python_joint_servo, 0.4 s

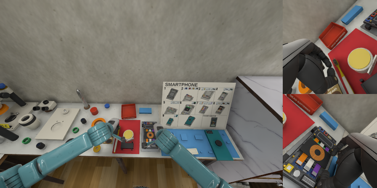R joints 13 14 -46 108 -11 -79 50, 403 -76 36, -1 0 -100, 100 -1 -1, 26, tips 17 18 107, 17 76 108, 6 43 67. L joints 23 35 -53 116 4 -78 59, 415 151 62, 0 0 -100, -100 0 0, 0, tips 18 -38 105, 19 -57 106, 6 -44 73. Torso joints 369. Base. Camera 130 3 646, 72 2 -70, 3 -100 0
right.servo_j([0.233, 0.251, -0.807, 1.886, -0.199, -1.382, 0.868])
right.gripper.move(0.026)
right.move_thumb(0.017, 0.018, 0.107)
right.move_index(0.017, 0.076, 0.108)
right.move_middle(0.006, 0.043, 0.067)
left.servo_j([0.399, 0.602, -0.919, 2.031, 0.068, -1.362, 1.032])
left.gripper.move(0.000)
left.move_thumb(0.018, -0.038, 0.105)
left.move_index(0.019, -0.057, 0.106)
left.move_middle(0.006, -0.044, 0.073)
torso.move(0.369)
base.move(0.000, 0.000, 0.000)

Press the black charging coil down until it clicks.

right.servo_j([0.069, 0.563, -0.694, 2.085, -0.069, -1.256, 0.885])
right.gripper.move(0.014)
right.move_thumb(0.017, 0.028, 0.105)
right.move_index(0.018, 0.064, 0.105)
right.move_middle(0.006, 0.044, 0.072)
left.servo_j([0.433, 0.447, -0.981, 1.961, -0.013, -1.434, 1.047])
left.gripper.move(0.001)
left.move_thumb(0.017, -0.036, 0.106)
left.move_index(0.018, -0.057, 0.108)
